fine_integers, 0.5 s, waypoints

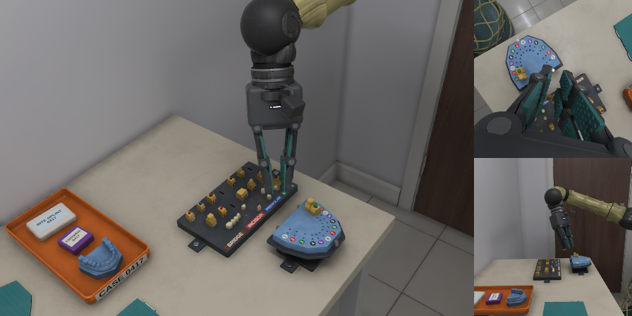R 671 -216 128, -2 38 -93, 100 7 1, 15. Base. Camera 687 355 635, 6 -77 -63, -100 -3 -6
67149,-21555,12753,-19330,-20799,-3900,1542,0,0,0

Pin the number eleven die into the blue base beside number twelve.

61547,-19421,12641,-15001,-23686,-2979,956,0,0,-1
